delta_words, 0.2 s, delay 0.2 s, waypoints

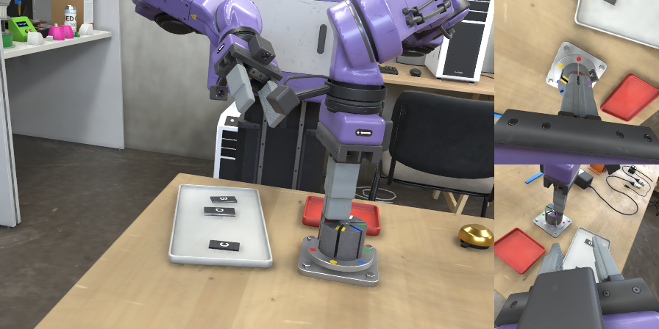R 35 176 781, 24 47 -85, -80 -40 -45, 47. L 132 255 631, 0 100 0, -13 0 99, 2. Camera 331, 3 32 95, 100 -9 0

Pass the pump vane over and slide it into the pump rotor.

R right 1 down 1 near 1 tipaway 0 L down 7 tipaway 0 close 2
